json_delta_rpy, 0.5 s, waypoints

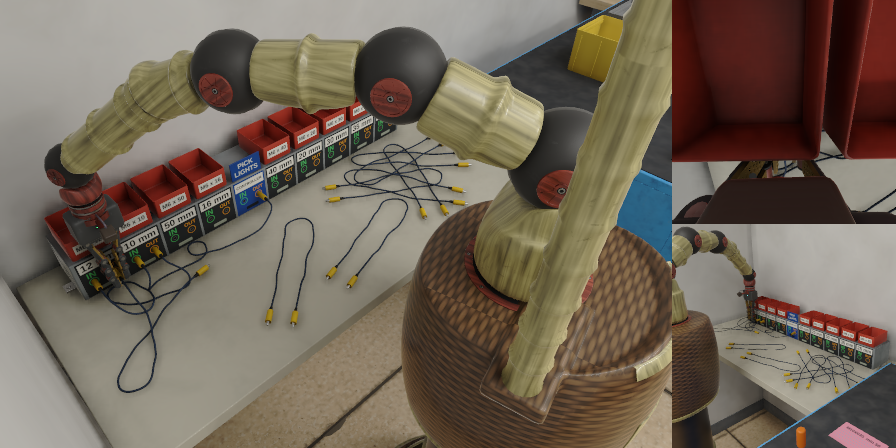R 777 244 53, -2 1 -100, -21 -98 0, 11. Base. Camera -44 602 883, 43 -60 -68, -82 -57 -2

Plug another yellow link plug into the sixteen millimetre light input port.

{"arm": {"position": {"x": 0.4, "y": -0.5, "z": -0.5}, "rotation": {"roll": -0.1, "pitch": -0.6, "yaw": 0.0}, "grip": 0.20}, "base": {"forward": 0.2, "left": 0.0, "turn_left": 0.0}}
